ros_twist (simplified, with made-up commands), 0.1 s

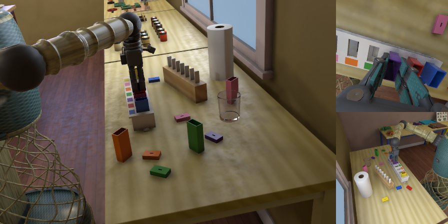R 655 -156 113, 0 0 -100, 15 -99 0, 24. Camera 802 -1383 604, -3 89 -45, 99 -2 -11

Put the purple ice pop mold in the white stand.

twist: {linear: {x: 0.004, y: 0.002, z: -0.046}, angular: {x: 0.00, y: 0.00, z: 0.00}}
gripper: {position: 0.020}
